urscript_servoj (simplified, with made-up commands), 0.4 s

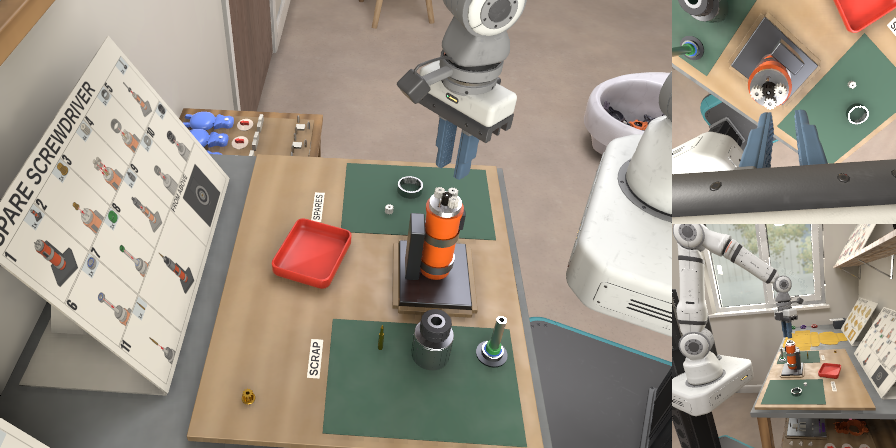R joints -42 5 124 0 51 -25, 347 255 210, 1 0 -100, 92 -39 1, 20. Torso joints 450. Camera 201 911 734, 31 -65 -70, -90 -43 1
servoj([-0.7283, 0.0813, 2.1649, -0.0063, 0.8914, -0.4333])
rq_move(209)
set_torso([0.450])

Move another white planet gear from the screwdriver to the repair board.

servoj([-0.7609, 0.1127, 2.2056, 0.0014, 0.8213, -0.4056])
